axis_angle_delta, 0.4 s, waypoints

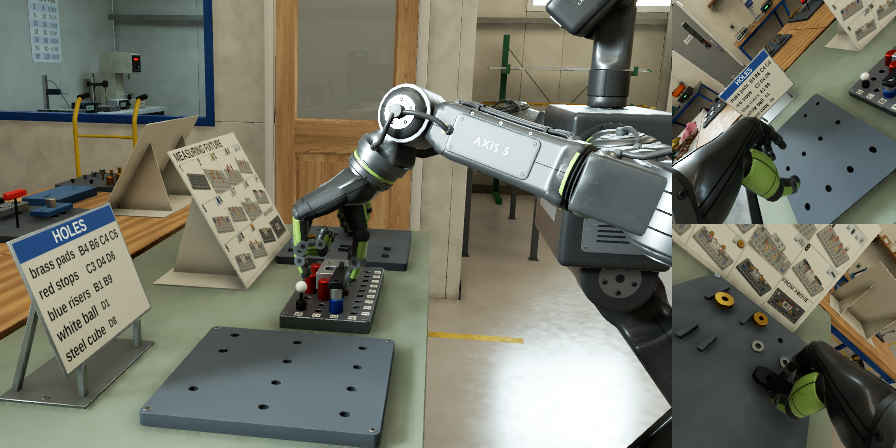R 494 -433 20, 0 0 -100, 100 1 0, 10, tips 15 28 124, 15 62 125, 6 43 73, -10 40 65, -22 40 59. L 423 384 156, 0 0 -100, -99 17 0, 28, tips 15 -17 124, 15 -77 125, 6 -43 75, -10 -40 66, -22 -39 60. Base. Camera 296 1172 399, 14 -96 -22, -99 -15 2

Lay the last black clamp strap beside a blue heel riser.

right position: -0.1 0.0 0.3; rotation: -0.02 -0.99 -0.17 0.5; gripper: 0.0; thumb: 0.2 2.0 -0.6; index: 0.3 -1.9 -0.7; middle: 0.0 0.0 -0.4; ring: 0.0 0.0 -0.4; little: 0.1 0.1 -0.4
left position: 0.0 0.0 0.0; thumb: 0.0 0.0 0.0; index: 0.0 -0.1 0.0; middle: 0.0 0.0 0.0; ring: 0.0 -0.1 -0.1; little: 0.0 0.0 0.0
base: 0.0 0.0 0.0
